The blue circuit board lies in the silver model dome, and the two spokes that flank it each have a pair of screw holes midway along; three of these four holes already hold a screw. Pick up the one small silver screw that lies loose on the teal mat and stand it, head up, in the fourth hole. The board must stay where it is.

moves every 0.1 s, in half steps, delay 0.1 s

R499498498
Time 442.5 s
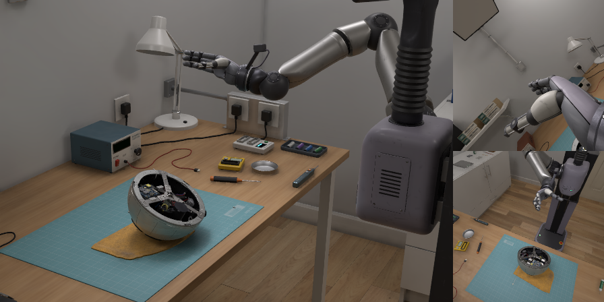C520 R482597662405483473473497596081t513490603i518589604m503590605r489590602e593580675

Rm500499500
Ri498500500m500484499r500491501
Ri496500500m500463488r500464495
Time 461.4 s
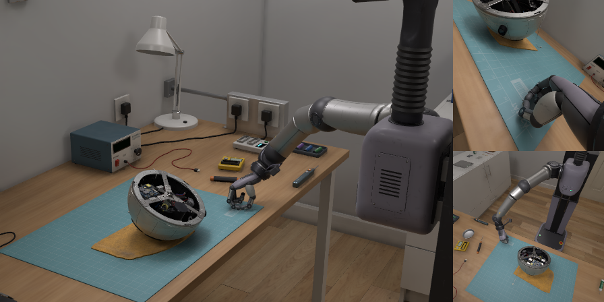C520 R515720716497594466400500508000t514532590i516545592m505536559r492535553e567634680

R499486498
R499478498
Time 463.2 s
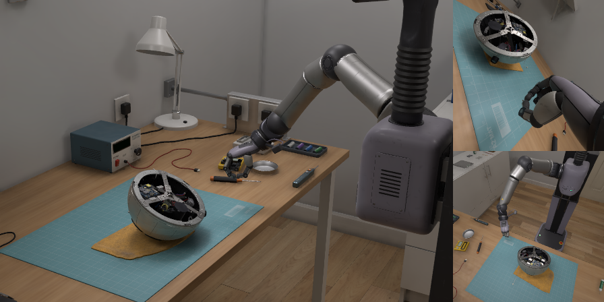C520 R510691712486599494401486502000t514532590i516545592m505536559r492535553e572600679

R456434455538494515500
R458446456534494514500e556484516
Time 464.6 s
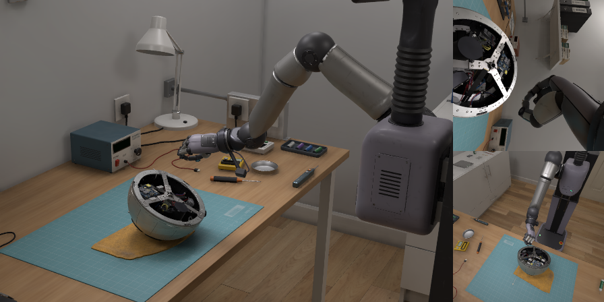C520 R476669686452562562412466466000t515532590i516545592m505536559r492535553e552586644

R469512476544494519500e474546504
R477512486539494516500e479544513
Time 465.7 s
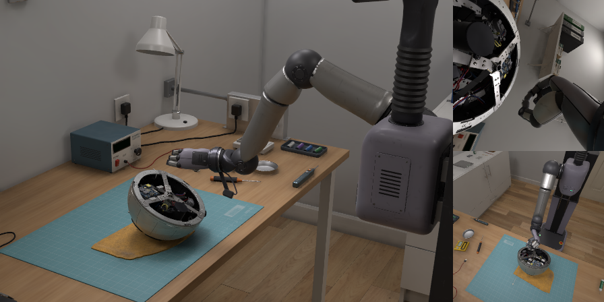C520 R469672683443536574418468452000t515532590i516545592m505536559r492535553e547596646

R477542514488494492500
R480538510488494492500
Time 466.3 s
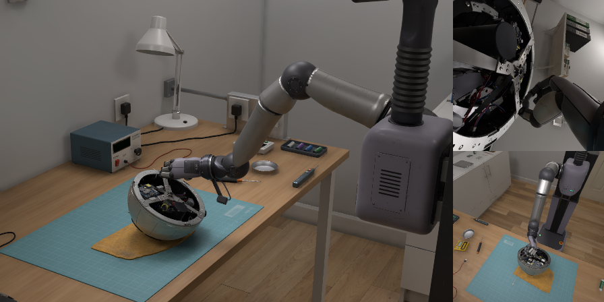C520 R464682686443546568418469452000t515532590i516545592m505536559r492535553e546604651

hold
hold
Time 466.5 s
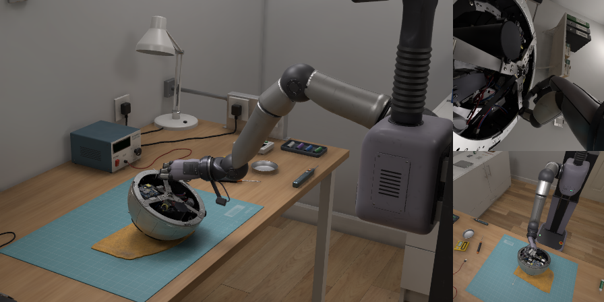C520 R464683686442546568418469452000t515532590i516545592m505536559r492535553e545606651

hold
R499500498
R497502499
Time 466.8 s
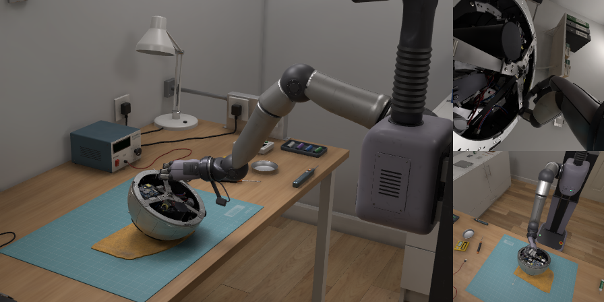C520 R464683686442546567418469452000t515532590i516545592m505536559r492535553e545606651

hold
R499502498
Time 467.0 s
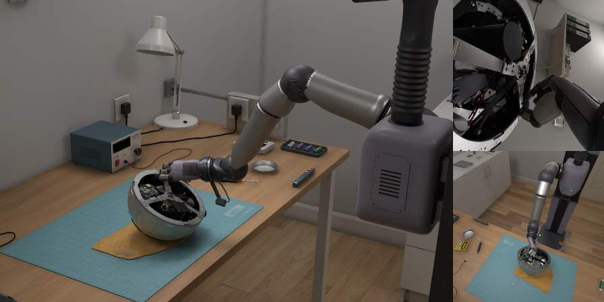C520 R464683686442546567418469452000t515532590i516545592m505536559r492535553e545606651

hold
R499500498
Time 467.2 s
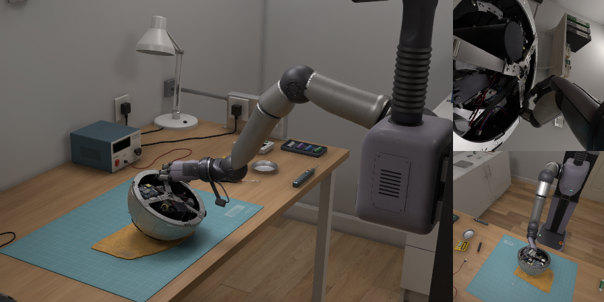C520 R464683686442546567418469452000t515532590i516545592m505536559r492535553e545607651

R499500498
R501500497
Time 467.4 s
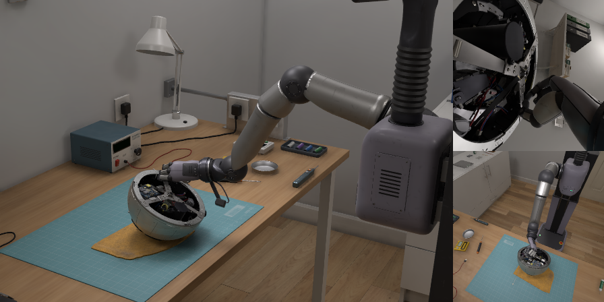C520 R463684686442546567418469452000t515532590i516545592m505536559r492535553e545607651

R502500495
R502500495
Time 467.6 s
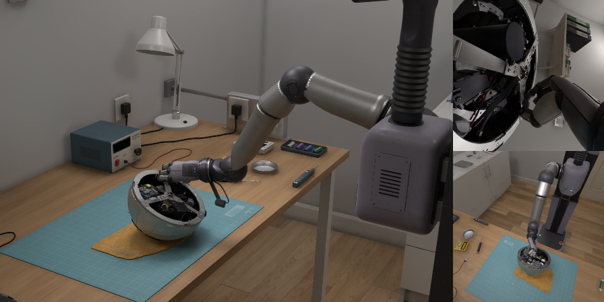C520 R464684686442546567418469452000t515532590i516545592m505536559r492535553e545607651

R502500495
hold
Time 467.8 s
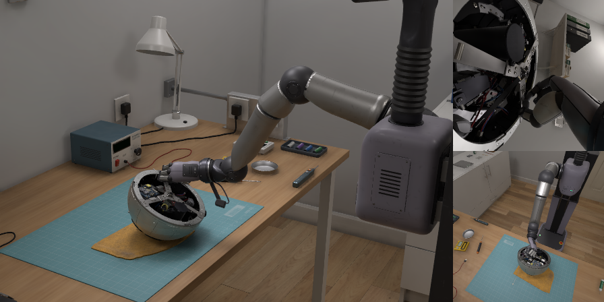C520 R464684686442546567418469452000t515532590i516545592m505536559r492535553e545607651

hold
hold
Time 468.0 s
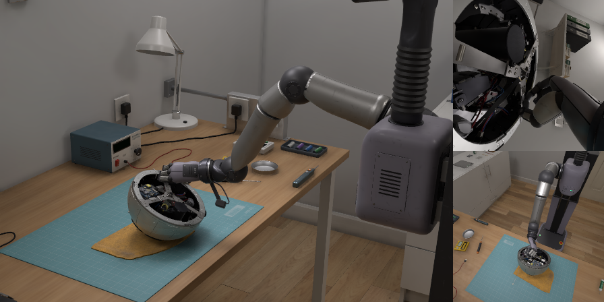C520 R464684686442546567418469452000t515532590i516545592m505536559r492535553e545607651

Rt499501500
Rt500501500i500499500
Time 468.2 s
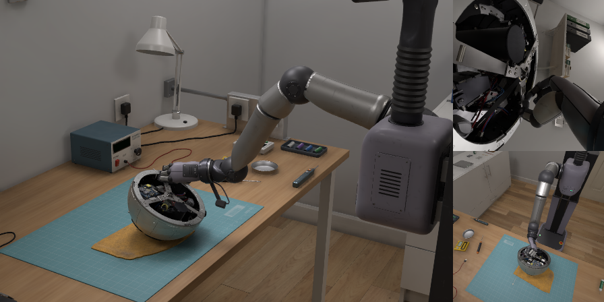C520 R464684686442546567418469452000t515532590i516545592m505536559r492535553e545607651

Rt500499500i500501500
Rt501497500i500503500
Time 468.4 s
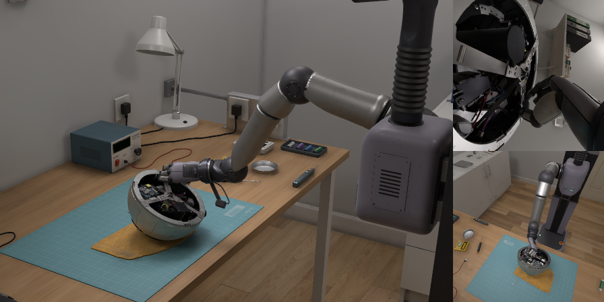C520 R464684686442546567418469452000t514532591i516545592m505536559r492535553e545607651

Rt500495500i499505500
Rt500495500i499507500
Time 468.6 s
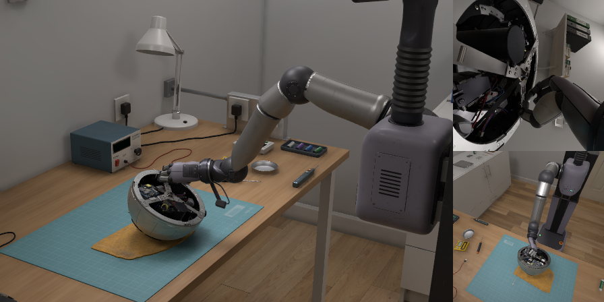C520 R464684686442546567418469452000t515531591i516546592m505536559r492535553e545607651

R501498497t499497500m500500502r500499502
Rt500499500
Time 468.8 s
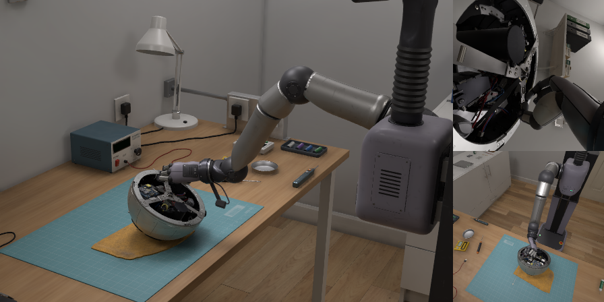C520 R464684686442546567418469452003t515527591i515551592m505536559r492535553e545607651

hold
Rm500500501r500500501
Rm500500501r500500501
hold
Ri500499499
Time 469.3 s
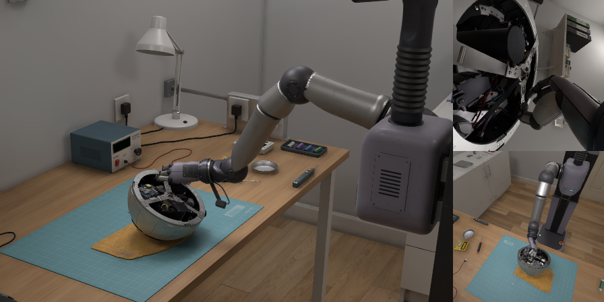C520 R464684686442546567418469452005t515527591i515552592m506536562r492534555e545607651

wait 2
R503492497
R509484494
R516468491
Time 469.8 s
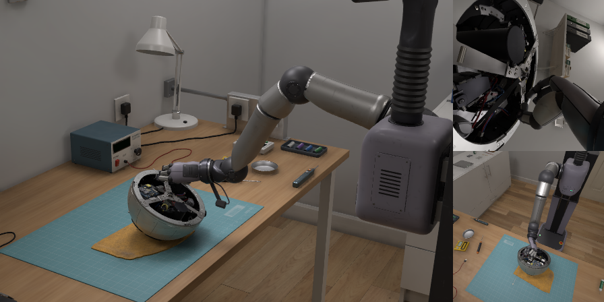C520 R464684686442546567418469452005t515527591i515552591m506536562r492534555e545607651

R525450488
R536428483
